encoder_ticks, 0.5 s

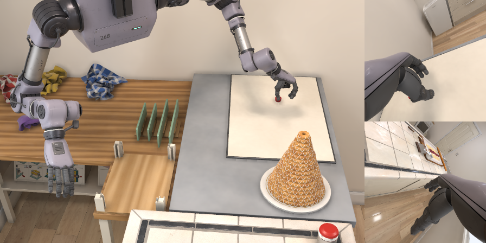R joints -20 23 135 -1 -79 9, 360 -379 252, 0 -29 -96, 100 0 0, 96, tips 15 -12 123, 26 105 124, 5 106 125, -16 106 122, -40 102 103. L joints -46 65 99 10 -55 115, 259 649 138, 0 0 -100, -29 -96 0, 43, tips 15 -18 124, 23 -76 125, 5 -75 125, -11 -40 66, -27 -37 59. Torso joints 717. Base. Camera 1483 -599 1253, -70 41 -59, 53 85 -3
1821,2305,3582,2037,1149,2148,96,15,-12,123,26,105,124,5,106,125,-16,106,122,-40,102,103,1521,2789,3176,2165,1427,3356,43,15,-18,124,23,-76,125,5,-75,125,-11,-40,66,-27,-37,59,717,0,0,2048

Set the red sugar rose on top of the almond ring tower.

1822,2304,3582,2036,1149,2147,96,15,-12,123,26,105,124,5,106,125,-16,106,122,-40,102,103,1471,2731,2998,2121,1592,3410,43,15,-18,124,23,-75,125,5,-76,125,-11,-40,65,-27,-37,59,717,0,0,2048
